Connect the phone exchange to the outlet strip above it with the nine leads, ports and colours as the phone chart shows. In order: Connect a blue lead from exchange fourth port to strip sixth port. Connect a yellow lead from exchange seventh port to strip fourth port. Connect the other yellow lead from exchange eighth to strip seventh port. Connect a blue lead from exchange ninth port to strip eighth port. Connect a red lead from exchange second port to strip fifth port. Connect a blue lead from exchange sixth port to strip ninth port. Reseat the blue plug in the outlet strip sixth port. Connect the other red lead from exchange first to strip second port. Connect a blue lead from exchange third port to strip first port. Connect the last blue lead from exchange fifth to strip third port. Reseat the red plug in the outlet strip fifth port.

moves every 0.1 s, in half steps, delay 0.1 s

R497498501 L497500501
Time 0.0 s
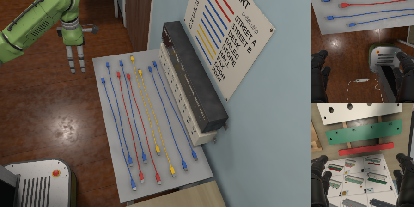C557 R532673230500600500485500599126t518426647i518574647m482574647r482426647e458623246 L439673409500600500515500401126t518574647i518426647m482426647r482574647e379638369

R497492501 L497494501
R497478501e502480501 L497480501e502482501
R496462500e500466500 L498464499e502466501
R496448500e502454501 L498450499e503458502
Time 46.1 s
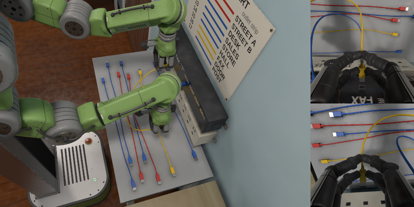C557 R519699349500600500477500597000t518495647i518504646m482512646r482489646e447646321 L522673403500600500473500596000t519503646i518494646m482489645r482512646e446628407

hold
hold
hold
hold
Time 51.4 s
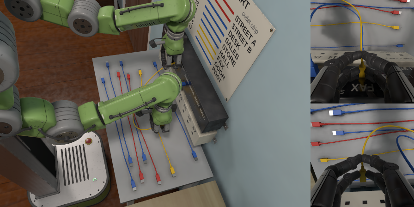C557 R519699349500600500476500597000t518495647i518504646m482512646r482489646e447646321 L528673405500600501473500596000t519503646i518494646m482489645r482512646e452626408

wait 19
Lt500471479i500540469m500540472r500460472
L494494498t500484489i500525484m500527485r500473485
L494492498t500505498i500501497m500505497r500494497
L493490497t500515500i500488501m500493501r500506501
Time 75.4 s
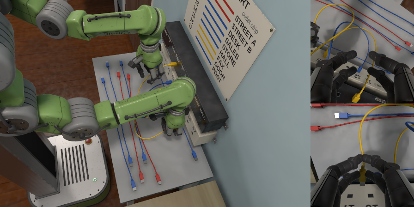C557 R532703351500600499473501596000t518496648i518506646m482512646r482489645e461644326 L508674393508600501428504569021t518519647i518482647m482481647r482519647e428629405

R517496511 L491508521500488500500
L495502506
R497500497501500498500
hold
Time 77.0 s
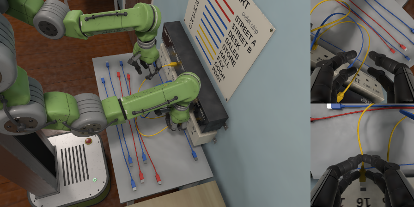C557 R536703354500600500473500596000t518496648i518506646m482512646r482489645e463643327 L506675396508600502423505564021t518519647i518482647m482481647r482519647e427629406

R509500505
R509498505
R509498505
R507498503
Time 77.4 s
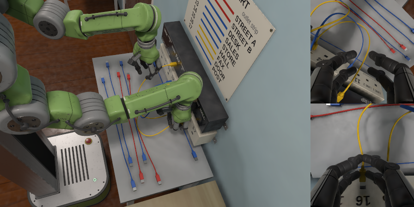C557 R538703355500600500473500596000t518496648i518506646m482512646r482489645e466643328 L506675396508600502423505564021t518519647i518482647m482481647r482519647e427629406

R506498502
R506496502
R506494502
R509494502
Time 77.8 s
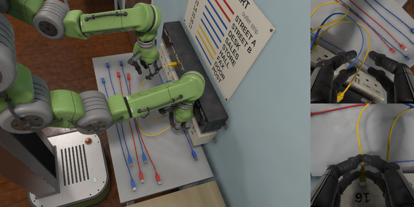C557 R539703355500600500473500596000t518496648i518506646m482512646r482489645e467642328 L506675396508600502423505564021t518519647i518482647m482481647r482519647e427629406

R512496504
R515496504
R513498503
R513496503m500457469
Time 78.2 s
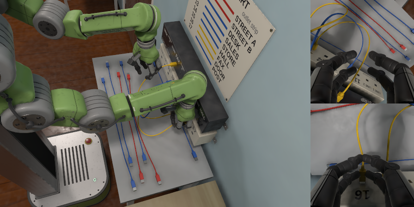C557 R541703356499600500473500596000t518496648i518506646m482512646r482489645e469641329 L506675396508600502423505564021t518519647i518482647m482481647r482519647e427629406

R513496503
R515496504
R515496504
R517496504
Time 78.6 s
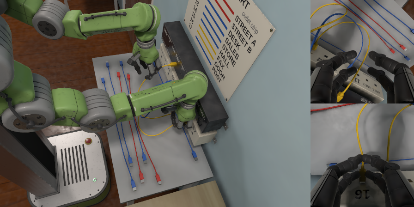C557 R541703356499600500473500596000t518496648i518506646m482512646r482489645e470641329 L506675396508600502423505564021t518519647i518482647m482481647r482519647e427629406

R519496505
R521496506
R521496506
R517496504
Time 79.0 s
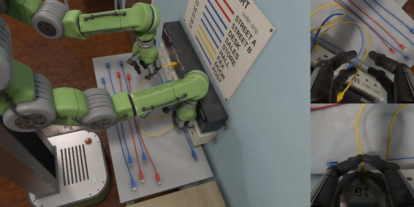C557 R542703356499600500473500596000t518496648i518506646m482512646r482489645e471640329 L506675396508600502423505564021t518519647i518482647m482481647r482519647e427629406

R519496505
R521496506
R503502503500500500500
R502500501
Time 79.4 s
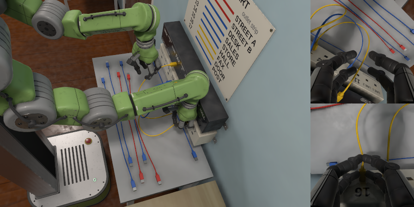C557 R542703356499600500473500596000t518496648i518506646m482511646r482489645e472640330 L506675396508600502423505564021t518519647i518482647m482481647r482519647e427629406

R504500501500500500500
hold
hold
hold
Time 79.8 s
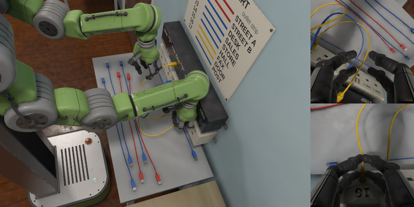C557 R542703356499600500473500596000t518496648i518506646m482512646r482489645e471641329 L506675396508600502423505564021t518519647i518482647m482481647r482519647e427629406

R502496501500500497500
R499496502
R497496500
R494496501
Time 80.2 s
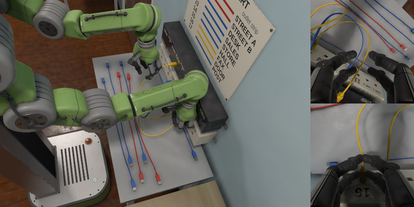C557 R542703356500600500473500596000t518496648i518506646m482512646r482489645e470641329 L506676396508600502423505564021t518519647i518482647m482481647r482519647e427629406

hold
hold
R496496499t501533476i500458467m500458470r500541472 L480502512500490500500
Rt501523484i500468478m500467480r500532481 L464508525498480499500
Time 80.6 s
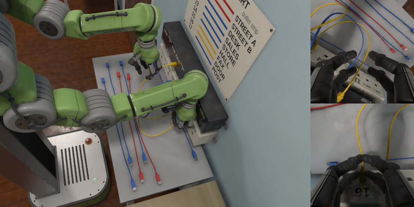C557 R542703356500600500473500596000t518496648i518506646m482512646r482489645e469641329 L507676396507600502423505564021t518519647i518482647m482481647r482519647e427629406

R496492499t501503495i500492494m500488494r500511495 L459524538497472500500
R493490499t501488499i500511500m500505500r500495501 L461538548496466502500
R487482497t501485500i500514501m500507500r500493501 L468552552497464503500
R475474493t500485501i500517502m500507500r500492501 L476562552497464503500
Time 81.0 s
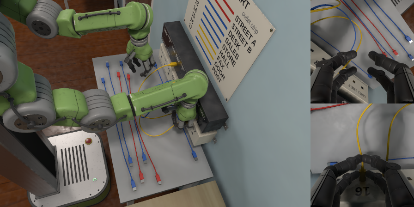C557 R542702356500600500473500596000t518493645i518505644m482513646r482487646e469641329 L499680404507600501412505548021t518519647i518482647m482481647r482519647e419631408

R458472479500506500500t500494500i500508501 L481568552497464503500
R445478466500516500500m500501500r500498500 L484568551497464503500
R450492460500526500500i500499500r500501500 L488568550500464503500
R465508461499534502500t500501500 L491568549500464503500
